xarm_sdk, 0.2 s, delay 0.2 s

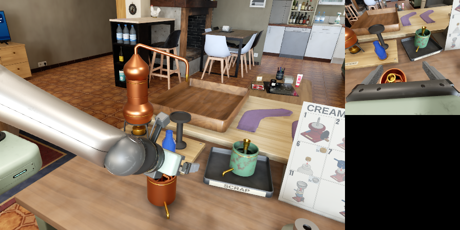R 610 280 123, 7 83 -55, 100 -7 1, 110. Base. Camera 834 -179 499, -42 80 -43, 88 47 3
arm.set_servo_cartesian([609.6, 279.7, 123.4, 178.8, -56.6, 87.0])
arm.set_gripper_position(846)
base.move(0.0, 0.0, 0.0)

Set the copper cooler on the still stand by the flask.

arm.set_servo_cartesian([588.0, 201.1, 103.3, 180.2, -56.4, 95.3])
base.move(0.0, 0.3, 0.0)
